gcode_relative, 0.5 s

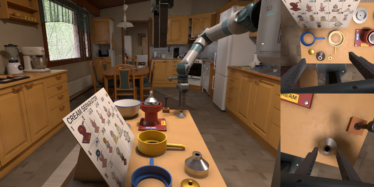R 329 -496 63, 0 0 -100, -1 -100 0, 56. L 565 -8 463, 0 0 -100, 0 -100 0, 128. Base. Camera 674 667 449, -6 -97 -24, -100 6 -1

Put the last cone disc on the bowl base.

T1 G91 G1 X0.0 Y-0.3 Z-17.8
